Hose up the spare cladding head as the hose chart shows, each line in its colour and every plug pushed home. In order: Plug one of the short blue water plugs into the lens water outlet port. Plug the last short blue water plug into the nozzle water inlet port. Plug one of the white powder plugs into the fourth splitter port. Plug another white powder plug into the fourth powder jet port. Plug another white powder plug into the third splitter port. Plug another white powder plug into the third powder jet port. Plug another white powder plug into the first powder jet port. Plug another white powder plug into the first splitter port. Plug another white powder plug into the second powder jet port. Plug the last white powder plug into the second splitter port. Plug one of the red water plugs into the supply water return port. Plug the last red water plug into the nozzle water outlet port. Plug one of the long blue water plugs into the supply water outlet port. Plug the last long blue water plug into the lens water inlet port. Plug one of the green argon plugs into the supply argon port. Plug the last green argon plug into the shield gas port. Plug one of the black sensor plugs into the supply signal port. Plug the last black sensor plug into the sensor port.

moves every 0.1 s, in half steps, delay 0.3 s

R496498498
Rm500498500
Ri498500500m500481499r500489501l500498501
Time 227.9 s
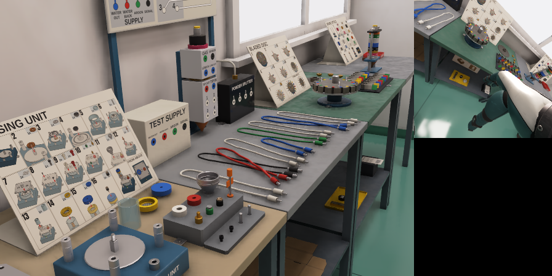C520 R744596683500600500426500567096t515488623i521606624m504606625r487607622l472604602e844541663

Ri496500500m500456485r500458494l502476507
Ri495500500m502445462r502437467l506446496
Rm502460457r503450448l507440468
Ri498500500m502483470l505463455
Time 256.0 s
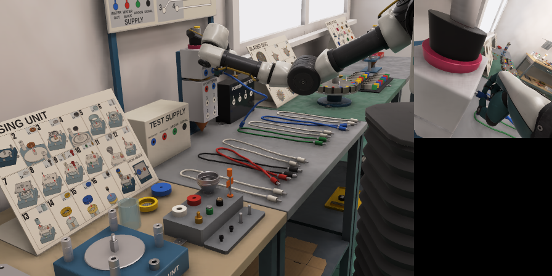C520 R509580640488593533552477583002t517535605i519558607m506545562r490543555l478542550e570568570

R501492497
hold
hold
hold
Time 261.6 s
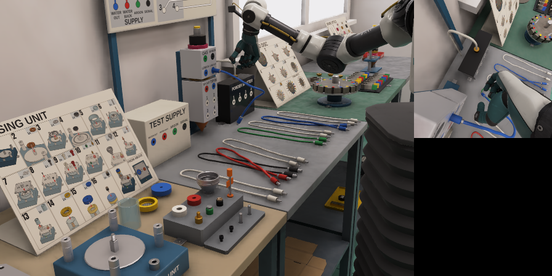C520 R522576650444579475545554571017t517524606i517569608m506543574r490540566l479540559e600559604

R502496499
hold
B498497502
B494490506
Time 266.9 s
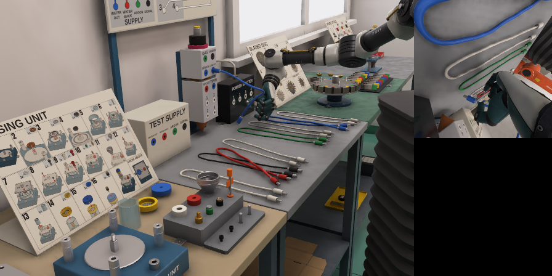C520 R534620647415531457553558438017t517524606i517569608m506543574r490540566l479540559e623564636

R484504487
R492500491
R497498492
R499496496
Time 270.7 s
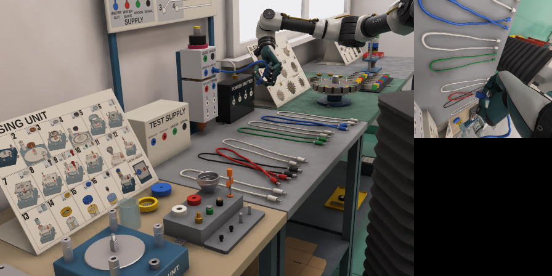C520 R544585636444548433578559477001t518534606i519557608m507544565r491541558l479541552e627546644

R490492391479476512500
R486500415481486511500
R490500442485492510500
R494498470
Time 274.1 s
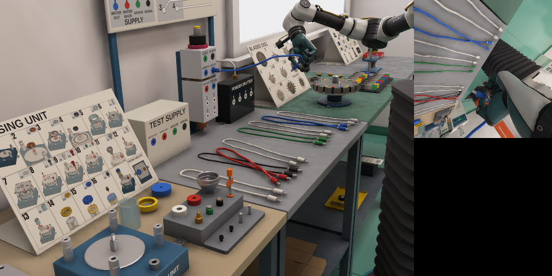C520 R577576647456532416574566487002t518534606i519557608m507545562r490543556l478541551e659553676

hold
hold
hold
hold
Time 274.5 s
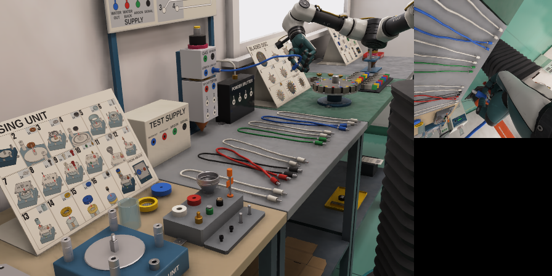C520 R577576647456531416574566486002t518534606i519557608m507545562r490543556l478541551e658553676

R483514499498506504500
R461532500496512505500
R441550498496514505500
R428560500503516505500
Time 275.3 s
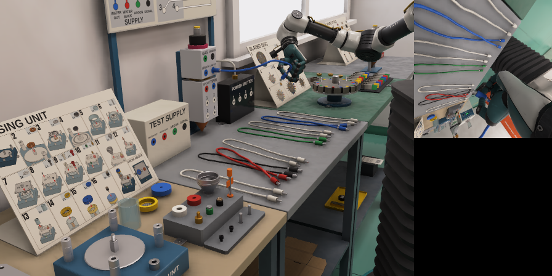C520 R565587648447529420570568478002t518534606i519557608m507545562r490543556l478541551e650565668

R426474480538510539500
R431472472535506549500
R432476464530504555500
R431482455523502557500
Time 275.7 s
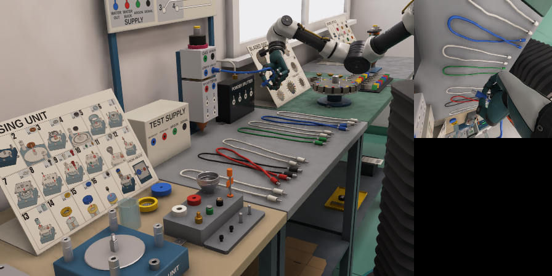C520 R550592648438538431563576485002t518534606i519557608m507545562r490543556l478541551e637573656

R435498440513502552500
R439516427502504542500
R442524435495504532500
R449522452493504522500
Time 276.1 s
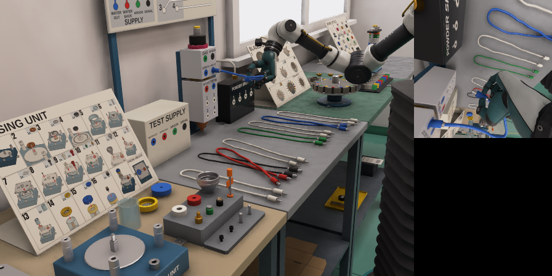C520 R531587640422524442526596506002t518534606i519557608m507545562r490543556l478541551e635581647

R466508485495502511500
R479496509
R492492513
R499494503
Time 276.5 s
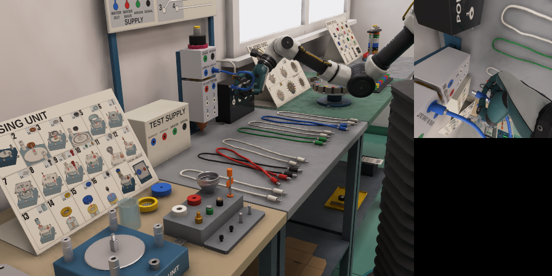C520 R518591628417504444503600503002t518534606i519557608m507545562r490543556l478541551e632589633

hold
R501496497502500499500
hold
hold
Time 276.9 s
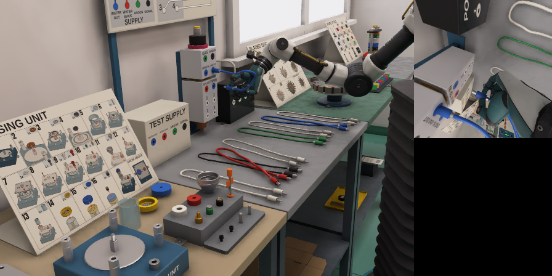C520 R515591630417502444501600503002t517534606i519557608m507545562r490543556l478541551e630587633

hold
hold
hold
R488496508499500498500
R475496519499498498500
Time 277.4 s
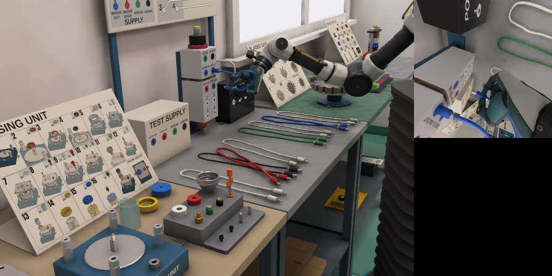C520 R515591630417503444502600503002t517534606i519557608m507545562r490543556l478541551e630587632

R470494523
R472496519
R479496512
R487494506
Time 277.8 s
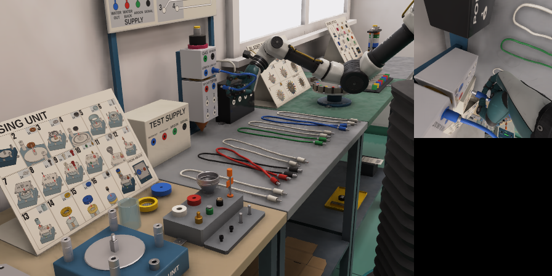C520 R511591632418504443503600502002t517534606i519557608m507545562r490543556l478541551e627584633

R492494506
R493496504
R493498504
R493496504
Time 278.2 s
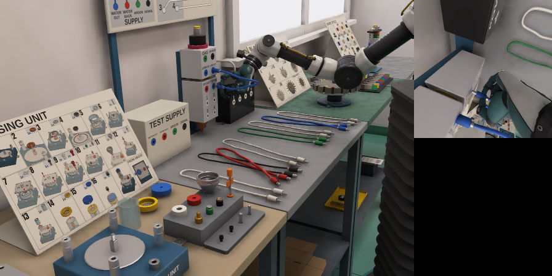C520 R507591635418503443503600502002t517534606i519557608m507545562r490543556l478541551e621580633

R493494504t504521487i505477481
hold
hold
hold
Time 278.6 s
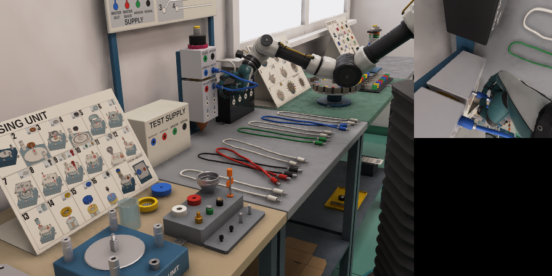C520 R506591636418504443503600502002t515535606i519557608m507545562r490543556l478541551e620579632

R500498500
R502500499
R501498497
R499496496
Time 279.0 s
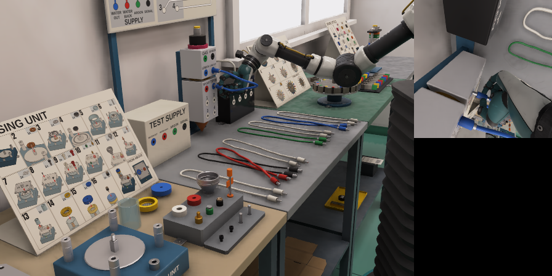C520 R506591636418504443503600502002t515535606i519557608m507545562r490543556l478541551e620579632

R498492494
R499490496
R501488497
R502488499500500500500
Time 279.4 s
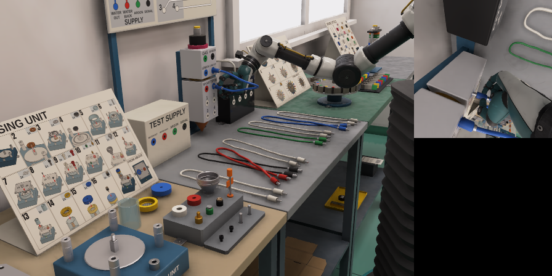C520 R506591636418504443503600503002t515534606i519557608m507545562r490543556l478541551e620579632

R501488502
R502488503
R503490505
R503492505
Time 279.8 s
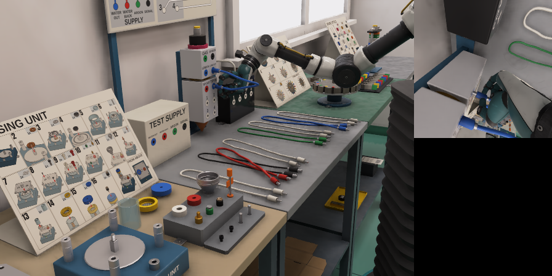C520 R506591636418504443503600502002t516534606i519557608m507545562r490543556l478541551e620579632

R503494505
R503496505
R501498504
R499500503
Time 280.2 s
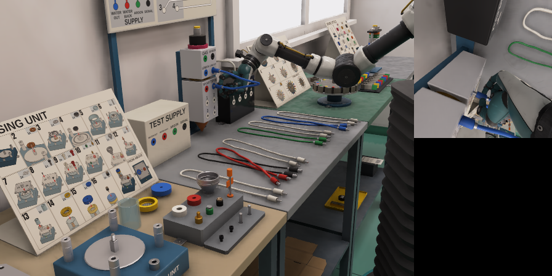C520 R506591636418504443503600502002t517534606i518557608m507545562r490543556l478541551e620579633

R500500500
R499500498t505522487
R499496498
R500492500
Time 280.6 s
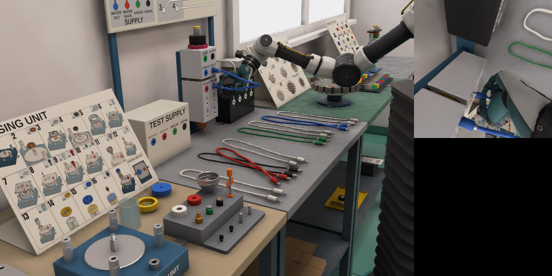C520 R506591636418503443503600502002t516534606i519557608m507545562r490543556l478541551e620578633

hold
hold
R498494501
hold
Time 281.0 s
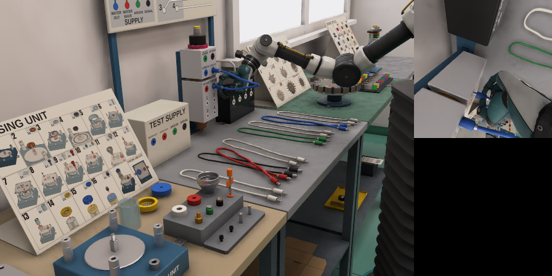C520 R506591636418504443503600502002t517534606i519557608m507545562r490543556l478541551e619578632

R498494501
hold
hold
hold
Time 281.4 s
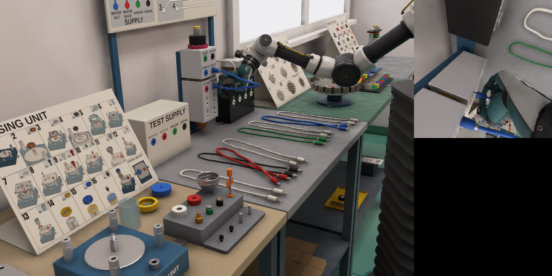C520 R505591636418504443503600502002t517534606i519557608m507545562r490543556l478541551e619578632

R497494502498500497500
R493492504494500492500
R490492507495502489500
R487492509496502491500
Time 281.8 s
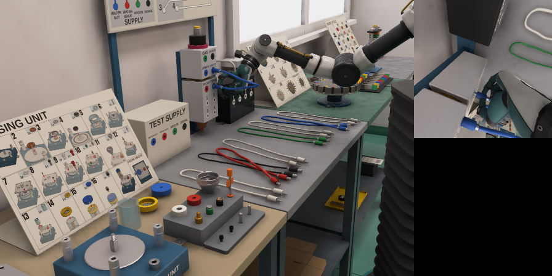C520 R505591637418504443503600502002t517534606i519557608m507545562r490543556l478541551e619578632

R487492509494502492500
R485492510496500493500t505522485i505478483
R483492511497500495500
R483494511498502497500
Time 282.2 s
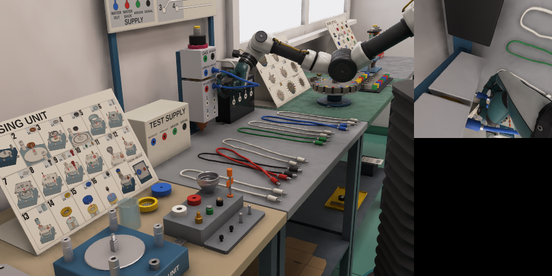C520 R504590637418507443511599497002t515534606i518557608m507545562r490543556l478541551e615574632

R487494506
hold
hold
R496496501506500508500t503511494i502487493
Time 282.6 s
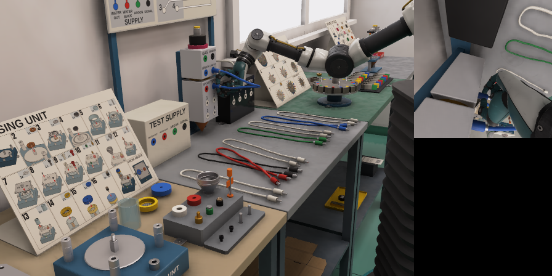C520 R503590638418509443515599494002t514535605i518558608m507545562r490543556l478541551e612570632

R502498496511498517500t500499500i500499500
R504498495511498517500t500498500i500502500
R506498494508500512500t499495501i499504500
R507496500500500500500t500492500i499509499m500499503r500499502l500499501
R509494511493500490500t501491500m500498507r500496503l500498505
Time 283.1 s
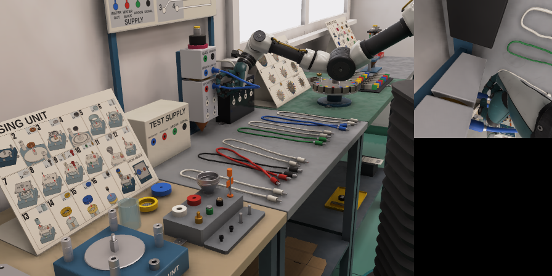C520 R504590638418506443509600498002t515535606i518558609m507545562r490543556l478541551e615574633

R523494520499500498500t503496500i500504499m500498507r500499505
R544500519508498512500t502501500m500499507r500499503
R570500511513492513500t502502500i500499500m500500505r500501505
R586496503517482510500t500494500i499507500l501500502
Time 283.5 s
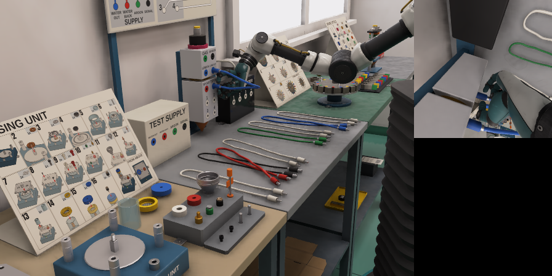C520 R504590639418506443508600499014t514526606i517567608m507544566r490541557l478540552e616575634

R584500496526468514500t498486507i497518510m500501502r500501503
R574504491536456517500t498483514i498520517r500500502
R563506489539450519500t500483516l500500502
R557506488539446519500t501489510
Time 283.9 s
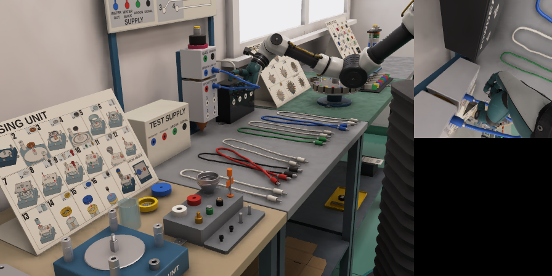C520 R518591642421505439501600508016t517525606i517569608m507543573r490541563l478539556e631582642

R553506489536446522500i500503502r500499501l500500502
R553504489534446523500t500498501
R552506487534446523500t499499500
R548504485533446524500t499499500
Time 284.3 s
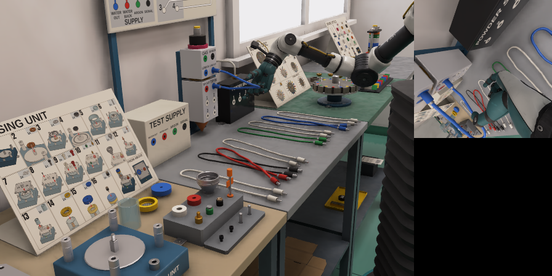C520 R533593640446516418480593532048t516504623i515589624m507544574r490541565l479539559e642582650

R549506484531444525500
R549506484529444526500
R547506483525444527500
R547504483522444526500
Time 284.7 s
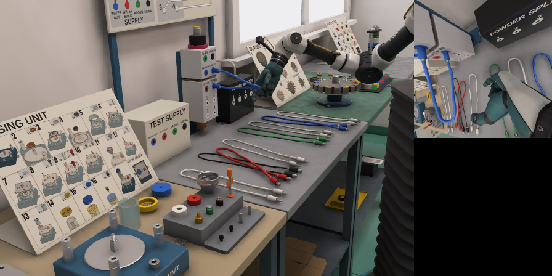C520 R545596637477532408450577539051t515502624i515592626m507544574r490540566l479539560e647581655

R548506482523442528500
R548506482522440529500
R547508480519440528500
R547508480517442529500
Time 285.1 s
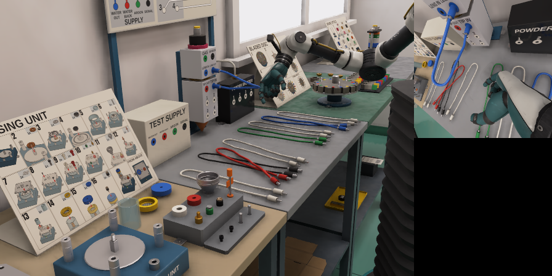C520 R556598634508549413422558526051t515502624i515592626m507544574r490540566l479539560e652579658

R547510483516442530500
R548512482514440529500
R547512480513440530500
R547512480511440531500
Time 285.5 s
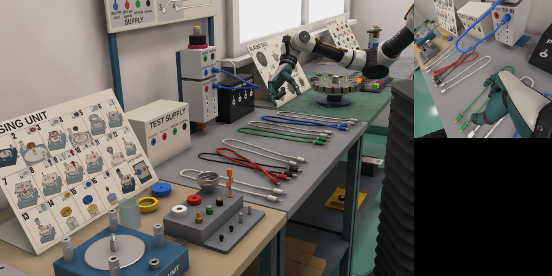C520 R567601631530565431407537494051t515502624i515592626m507544574r490540566l479539560e655578660

R548516482508440530500
R550520481506440530500
R550528481503440529500
R550534481503444527500
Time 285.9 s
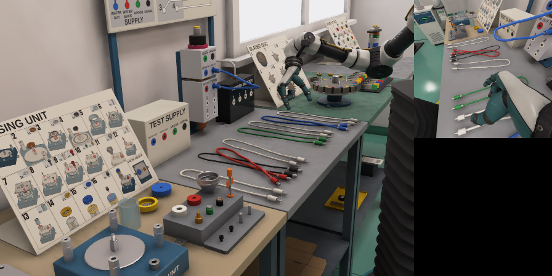C520 R578605628540580454412518455051t515502624i515592626m507544574r490540566l479539560e658578661

R544548480502456521500
R534556482500472514500
R521550488
R512536492
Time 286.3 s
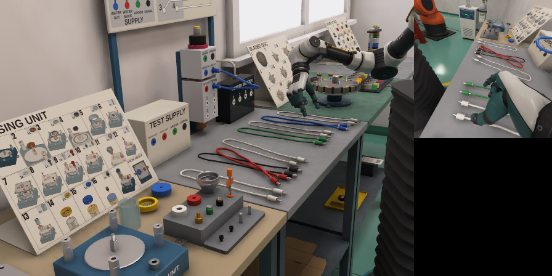C520 R588612625537589474438503422051t515502624i515592626m507544574r490540566l479539560e663580660

R504516495
R502504496
hold
hold
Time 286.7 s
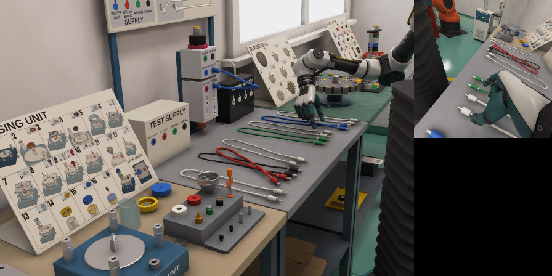C520 R594623623534592479448500415051t515502624i515592626m507544574r490540566l479539560e667585656

R501498490493500504500
R501500480487500509500
R500500476482502512500
R502500474480502513500
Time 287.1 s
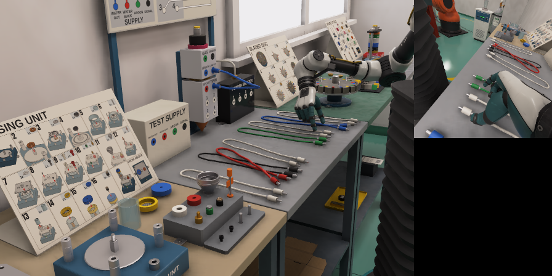C520 R594624623534592479448500415051t515502624i515592626m507544574r490540566l479539560e667586655

R502502477483500511500
R501504483488500508500
R501508490493500504500
R501514494
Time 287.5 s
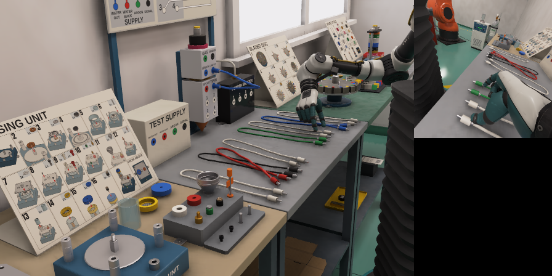C520 R594625618527591467448485416051t515502624i515592626m507544574r490540566l479539560e670584657

R501512497
R501508497
R501504502
R503502505
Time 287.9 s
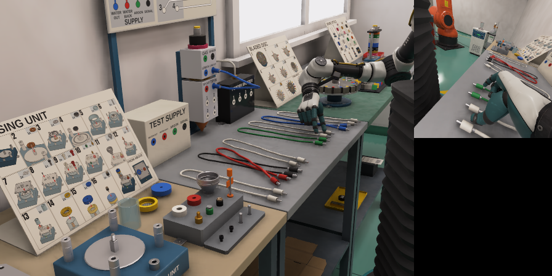C520 R594627615523590462449478417051t515502624i515592626m507544574r490540566l479539560e672586656

R511498517
R519496528
R526498535
R525498534
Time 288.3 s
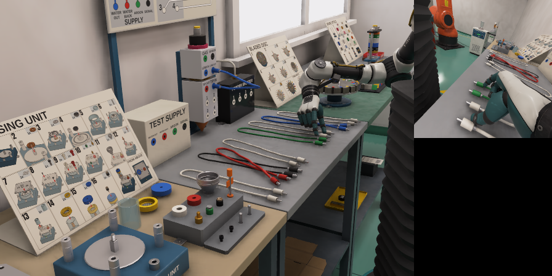C520 R594629616523590462449478417051t515502624i515592626m507544574r490540566l479539560e672586655

R513502520510500493500
R501506502520500487500
R496506491522500486500
R496504493518500488500
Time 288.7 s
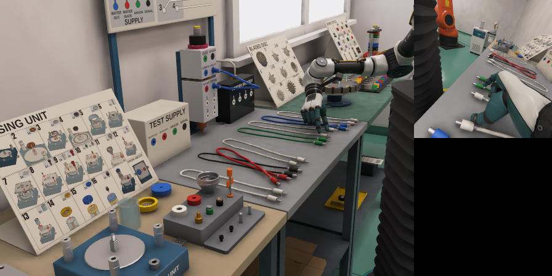C520 R599629623523590462449478417051t515502624i515592626m507544574r490540566l479539560e676578663

R498502497513500491500
R498502494510500493500
R487500477
R478498464
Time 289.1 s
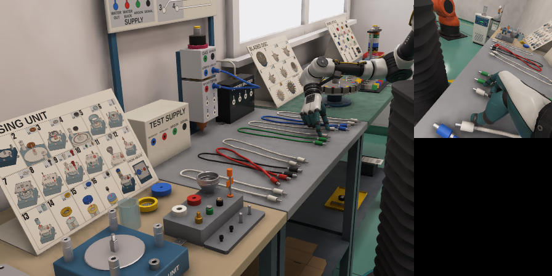C520 R599631624532591475447495415051t515502624i515592626m507544574r490540566l479539560e673583658

R485496474
R497498492
hold
hold
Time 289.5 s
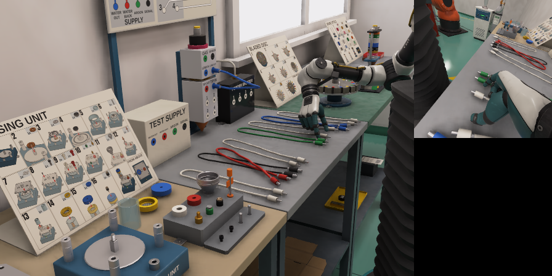C520 R596631620534591479447500415051t515502624i515592626m507544574r490540566l479539560e670589651

R502496499
hold
Rt500502499i500497498
Rt501509493i500489485
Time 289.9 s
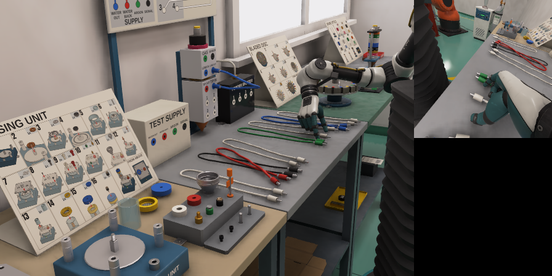C520 R596631619534591479447500415051t515502624i515592626m507544574r490540566l479539560e669590650

Rt501513484i501488482
Rt500510484i501491486
Rt500509489i502490495
Rt501509496i502489499
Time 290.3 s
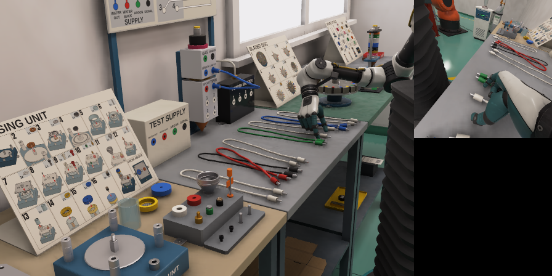C520 R596631619534591479447500415044t516506623i515585621m507544574r490540566l479539560e669590650

Rt501506499i501495500
Ri500496500
hold
hold
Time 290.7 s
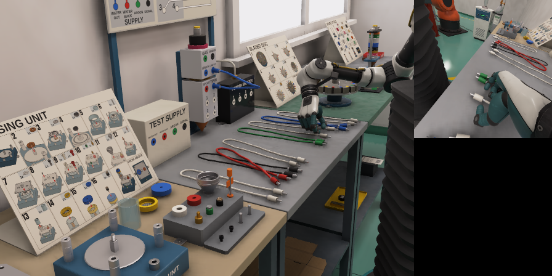C520 R596631619534591479447500415022t516520607i517571608m507544574r490540566l479539560e669590650

Rt500503500i500499500
hold
hold
Rt500501499i500497499m500500499l500500499
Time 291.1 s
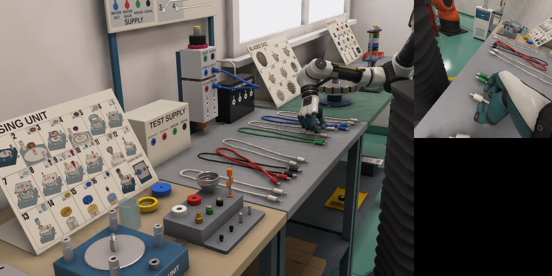C520 R596631619534591479447500415018t517523607i517567608m507544574r490540566l479539560e669590650

R501498497t500501500i500499500m499500500l501500500
R502504496t500502499i500498499l500500499
R506512494t501501500i500501500m500500501l500500501
R506516494
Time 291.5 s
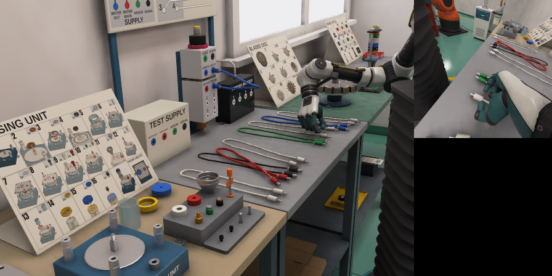C520 R596631619534591479447500415013t517526606i517565607m507544574r490540566l479539559e669590650

R507516496t500499501
R505514497
R504512495l500500499
R502506496
